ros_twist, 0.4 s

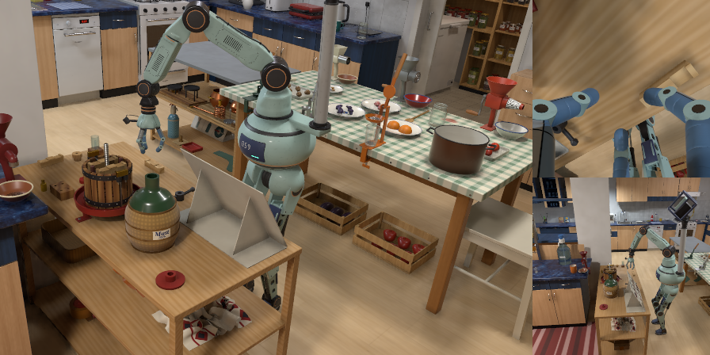R 387 -310 127, 9 12 -99, -95 -28 -12, 56, tips 0 -36 147, 31 18 147, -31 18 146. Base. Camera 1536 1377 1021, -67 -60 -44, -69 72 8

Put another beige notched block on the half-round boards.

twist: {linear: {x: -0.148, y: -0.090, z: -0.128}, angular: {x: 0.03, y: 0.03, z: -0.52}}
gripper: {position: 0.057}
thumb: {thumb_x: 0.000, thumb_y: 0.000, thumb_z: 0.000}
index: {index_x: 0.000, index_y: 0.000, index_z: 0.000}
middle: {middle_x: 0.000, middle_y: 0.000, middle_z: 0.000}
cmd_vel: {linear: {x: 0.000, y: 0.000}, angular: {z: 0.000}}
